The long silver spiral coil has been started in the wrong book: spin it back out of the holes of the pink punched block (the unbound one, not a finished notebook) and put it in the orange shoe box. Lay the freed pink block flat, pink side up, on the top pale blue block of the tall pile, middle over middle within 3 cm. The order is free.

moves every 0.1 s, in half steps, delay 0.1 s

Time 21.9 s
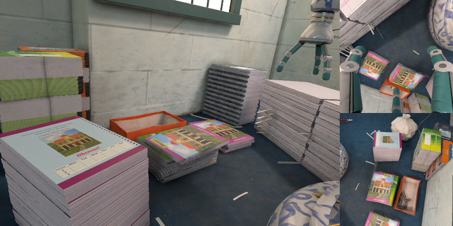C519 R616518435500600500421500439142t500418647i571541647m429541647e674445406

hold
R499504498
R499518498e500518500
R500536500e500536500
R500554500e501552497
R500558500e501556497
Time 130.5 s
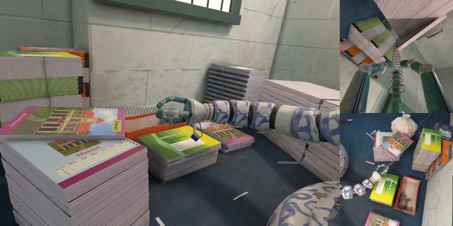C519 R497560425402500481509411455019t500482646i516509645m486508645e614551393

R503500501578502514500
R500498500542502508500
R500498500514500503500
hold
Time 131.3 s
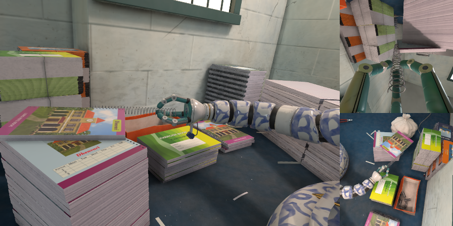C519 R497561425402500481516447417019t500481646i516509645m486508645e614552393

R500502500422502486500t500497500i503502500m497502500
R501498497394500481500t500496500i503502500m497502500
R501498497383500479500
R501498497381500480500m497501500
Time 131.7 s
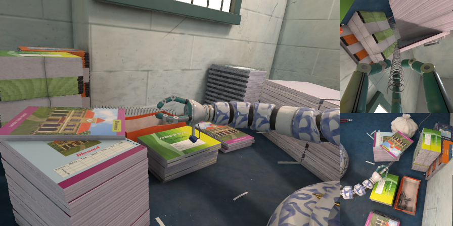C519 R497562426402500482510415448026t500478646i519511645m483510645e614552393

R499498498380500478500t500498501i501501501m496502501e510498510
R499498498380500478500i502501501
R499498498380498478500m497502501
R499498498380500478500t500499500
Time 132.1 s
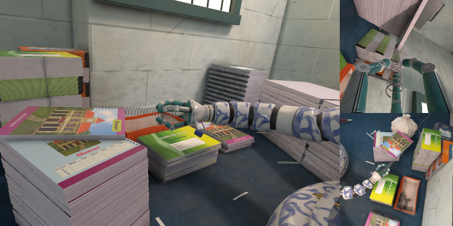C519 R497562425402500482495403523032t500475647i521512646m479512646e616551395

R500498500379500480500e510496510
R502500499378500478500i501501500
R500498500375500477500
R500498500375500477500
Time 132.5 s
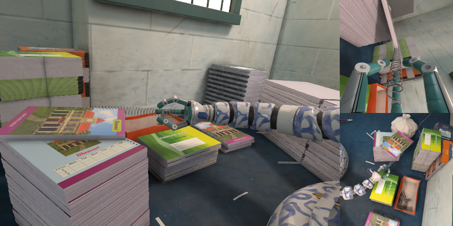C519 R497562425402500482486436576034t500475647i521512646m479512646e617551396

R500498500375500477500
R502500499375500477500e512492514
R501500497375500477500
R501500497375500477500
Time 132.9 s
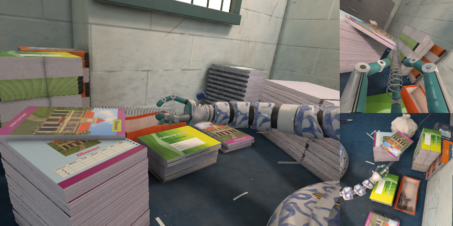C519 R497562425402500482482515597034t500475647i522513646m479512646e619549399

R499500498375500477500
R499498498375500477500e510490515
R500498500375500477500
R500500500374500476500
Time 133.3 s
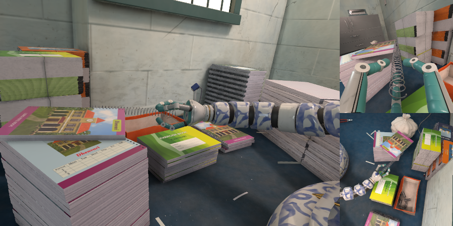C519 R497561425402500481488578561034t500475647i522513646m479512646e620548401

R500500500371500475500
R500500500369500476500
R502498499369500476500e510486518
R501498497369500476500
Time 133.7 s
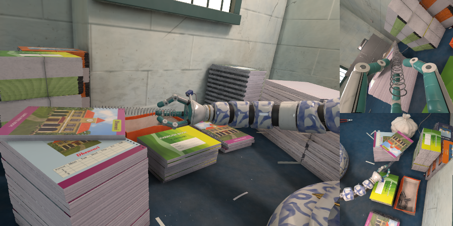C519 R497562425402500482500600499034t500475647i522513646m479512646e621547403

R499498498368500475500
R498496497368500475500
R499496498369500476500
R499496498369500476500e505482518
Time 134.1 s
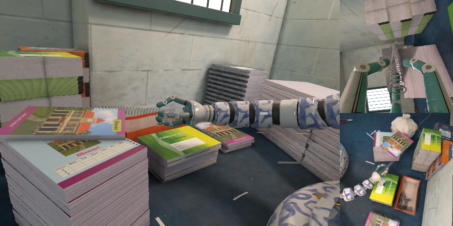C519 R498562425402500481513570430034t500475647i522513646m479512646e622544406

R498498501369500476500
R498498501385500478500
R500500500424500485500
hold
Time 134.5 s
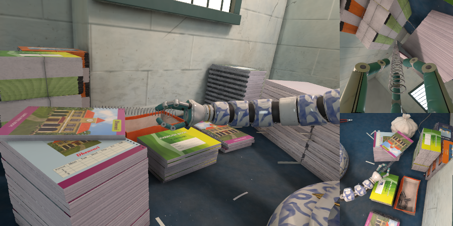C519 R497561425402500481519504402034t500475647i522513646m479512646e623542409

hold
hold
hold
R500498500t500505500i496498500m504498500
R500496500
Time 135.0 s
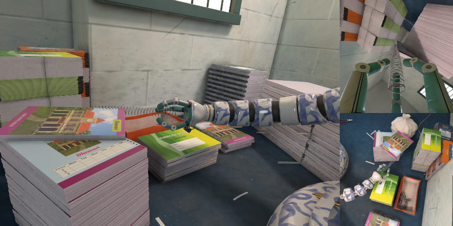C519 R497562425402500481519494402034t500475647i522513646m479512646e623541409

R500494500t500505500
R502492499508500502500t500503500i496498500m503498500
R502494499543500509500t500504498i496497498m505497498
R502496499583500515500t500508496i490494495m510494495
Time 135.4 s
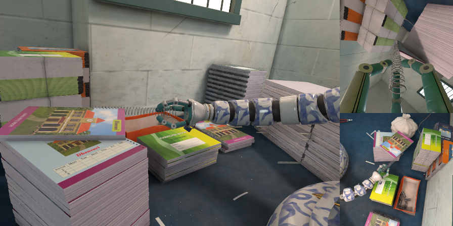C519 R497561425402500481519497402024t500480647i518511647m483510646e623541410

R502498499615500522500t500505498i494496497m506497497
R500496500628500523500t500505498i494496497m506496497
R500496500631500524500t500507497i492494496m508495496
R500496500632500525500t500509496i490493495m510494495
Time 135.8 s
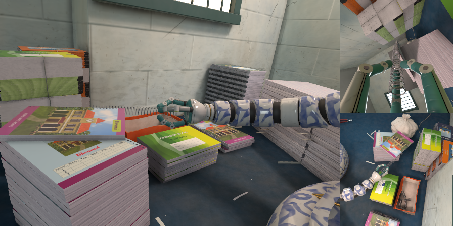C519 R498561425402500482515558420020t500482646i516510645m485508645e623543407

R501498502632500525500t500511495i488492494m512494494
R501498502632500525500
R503498501631500524500t500511495
R502498499631500524500t500511495m512494494e494512485
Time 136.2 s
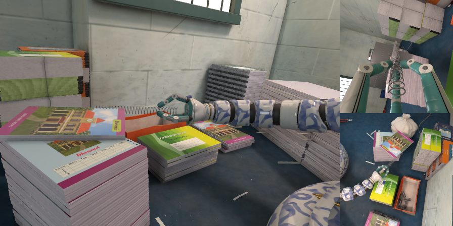C519 R498560425402500482503599484019t500482646i515509645m486508645e622546403

R502500499631500524500
R502500499629500525500
R503498501628500523500
R503498501625500523500e492508488
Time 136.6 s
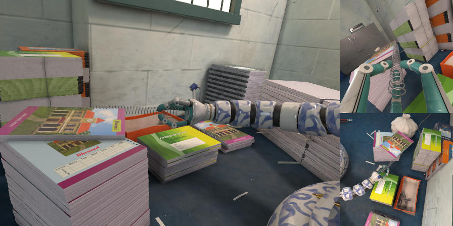C519 R498561425402500482490582557019t500482646i515509645m486508645e621548400

R503498501625498523500
R502498499625498523500
R502498499625498523500
R502498499625500523500
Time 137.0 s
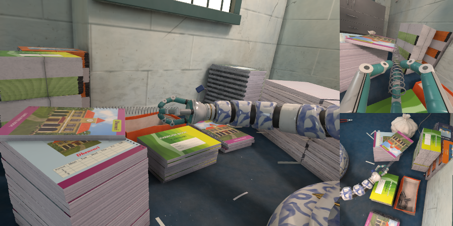C519 R499560426402500482482512598019t500482646i515509645m486508645e619550397

R502500499625500523500e494504492
R503500501627500522500
R503500501627500522500
R501498502625500523500m511493494
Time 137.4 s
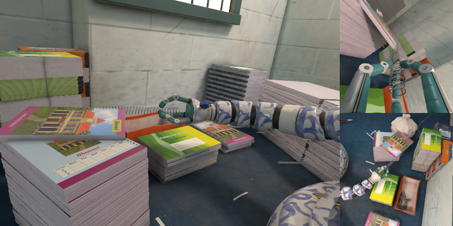C519 R499561425402500482485449585019t500482646i515509645m486508645e618550396

R500498500622500522500
R502500499621500520500
R502500499621500520500e498502497
R503500501621500520500
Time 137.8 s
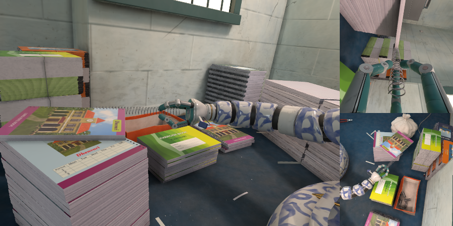C519 R499560426402499482495405529019t500482646i515509645m485507645e616551393

R502500499620500519500
R502498499620500519500
R502498499619500520500e500500500
R501500502617500521500
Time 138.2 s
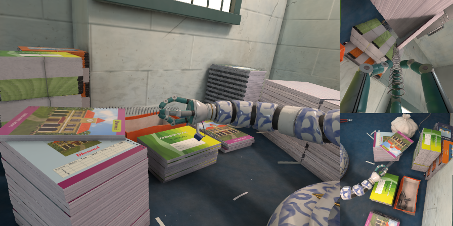C519 R499560426402500482507409460019t500482646i515509645m485507645e616552392

R500500500606500519500
R501498502571500511500
hold
Ri490492495m511495495
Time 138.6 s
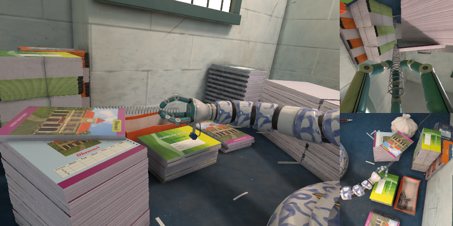C519 R499560426402500481515444419019t500482646i515509645m485507645e615552392

Rt500508497i494494498m507497497
hold
Rt500507497i494495497m506496497
R499504498t500503498i496498498m502498499
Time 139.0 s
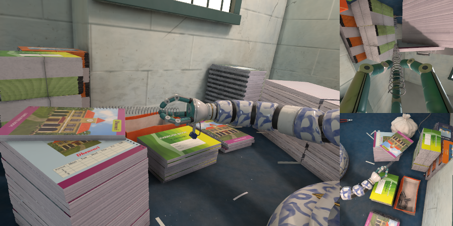C519 R499560426402500481515445418019t500482646i517509646m486508645e616552393

R499510498t500499500i499500499m499500500
R500510500473502497500t500497500i501502500m498501500
R500506500434502490500t500496500i503502500m496502500e507500503
R502500499401500484500t500494500i505503500m494503500
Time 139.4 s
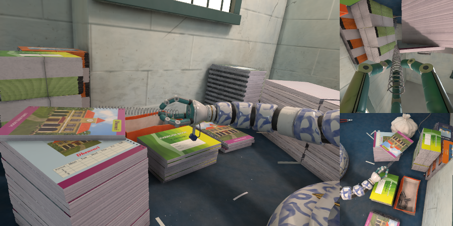C519 R499562426402500482515439422023t500480646i518510646m484509645e615552392

R502498499386500479500i505503500m494504501
R499498498382500477500
R500498500380500478500i502501501
R501498497380500478500e510498510
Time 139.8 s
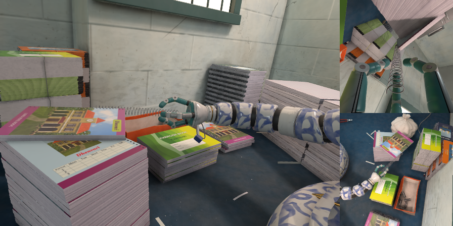C519 R500562426402500482504403476035t500474646i523513646m478513646e617552393

R501498497380500478500t500499500
R501498497380500478500
R500498500379500480500
R502500499376500479500e509496513
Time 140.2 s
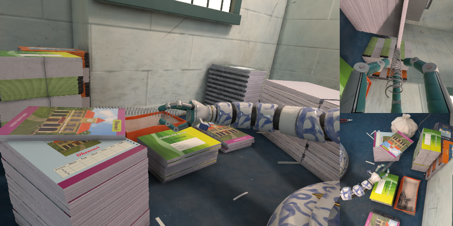C519 R500562426402500482492411544037t500474646i523513647m478513646e618551395

R500498500375500477500
R499498498375500477500
R500498500375500477500
R502498499373500478500
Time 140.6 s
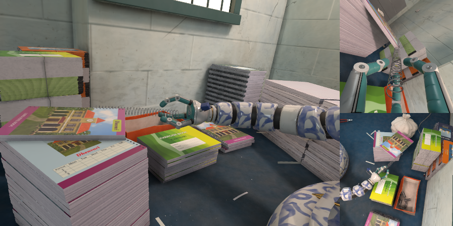C519 R500562426402500482482474595037t500473646i523513647m478513646e620550397

R502498499373500478500e512494514
R502498499375500477500
R499500498375500477500
R499498498375500477500
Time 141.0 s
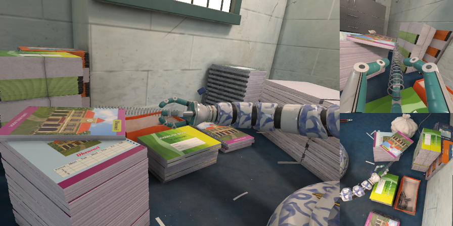C519 R500562426402500482483539591037t500473646i523513647m478513646e621549399

R500500500375500477500e511490516
R502498499372500477500
R501500497369500476500
R500498500369500476500
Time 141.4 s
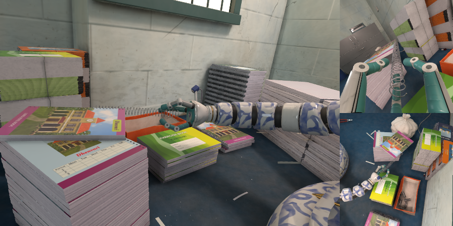C519 R500562425402500481492591540037t500473646i523513647m478513646e623548402

R500498500369500476500e508484519
R500498500369500476500
R500498500368500475500
R499498498368500475500
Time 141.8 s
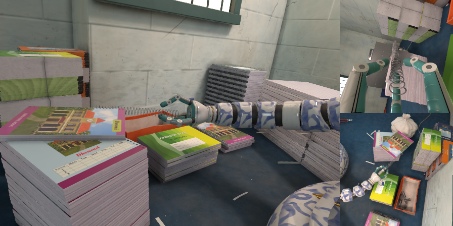C519 R500562426402500482508589455037t500473646i523513647m478513646e624545405

R499496498368500475500
R499498498369500476500e505482518
R500498500369502476500
R499500498369500476500
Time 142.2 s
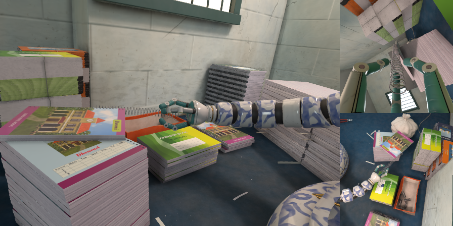C519 R500562425402500482517531407037t500473646i523513647m478513646e625542408

R500500500388500478500
R500500500428500487500
hold
R500498500
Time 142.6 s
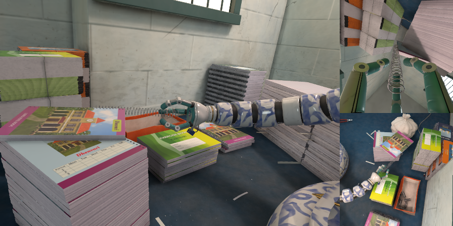C519 R500562425402500482518480404037t500473646i523513647m478513646e625541410

hold
hold
R500498500t500504500i495498500m503498500
R500496500
R500492500t500504501i495498500
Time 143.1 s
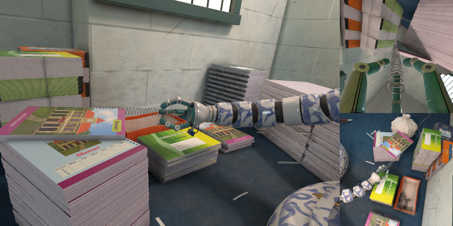C519 R500562426402500482518480404034t500475646i521512647m479513646e625541410

R500488500507500500500t500504500i496497499m503498500
R502490499543500506500t500504500i497498500m503498500
R502492499586500516500t500501499i499499499m500500501
R502494499618500523500t500505498i494496497m505497498
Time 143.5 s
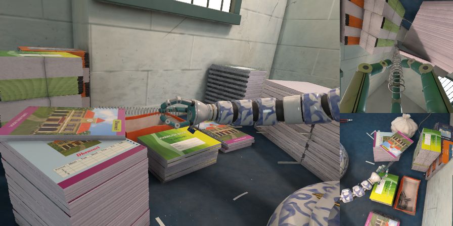C519 R500561426402501482518492402025t500480647i517510647m482510646e626540410

R500496500632500525500t500510496i488493494m511494495
R502498499634500524500t500513494i484491491m516491491
R502500499635500523500t500512495i486492493
R503500501634500524500i488492494m514492492
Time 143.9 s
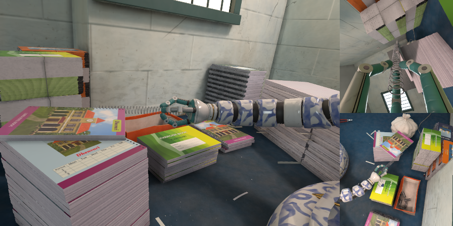C519 R500560426402500482514564424019t500482645i513508644m484509646e625543406

R503500501631500524500
R501500502631500524500e493514486
R502498499630498522500i490492495m513492493
R502498499630498522500
